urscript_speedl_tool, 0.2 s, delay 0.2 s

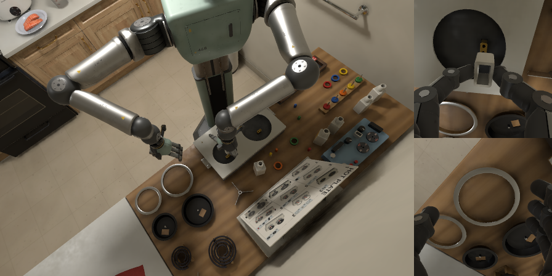R -319 1022 370, 1 100 0, 100 -1 -3, 99, tips 0 -59 145, 23 57 147, 0 57 147, -23 57 147. L -40 1054 396, -2 100 5, 62 5 -79, 16, tips 0 18 145, 23 -104 128, 0 -15 147, -23 -104 128. Base. Camera 1204, -12 91 40, 99 13 0

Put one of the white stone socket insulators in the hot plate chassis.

speedl(in_tool([-0.001, 0.002, 0.000, 0.00, 0.00, 0.00]), a=5) # right
rq_move(54) # right
set_thumb([0.000, 0.000, 0.000]) # right
set_index([0.000, 0.000, 0.000]) # right
set_middle([0.000, 0.000, 0.000]) # right
set_ring([0.000, 0.000, 0.000]) # right
speedl(in_tool([0.001, 0.002, 0.055, 0.00, 0.00, 0.00]), a=5) # left
rq_move(252) # left
set_thumb([0.000, 0.000, 0.000]) # left
set_index([0.000, 0.000, 0.000]) # left
set_middle([0.000, 0.000, 0.000]) # left
set_ring([0.000, 0.000, 0.000]) # left
set_base([0.000, 0.000, 0.00])
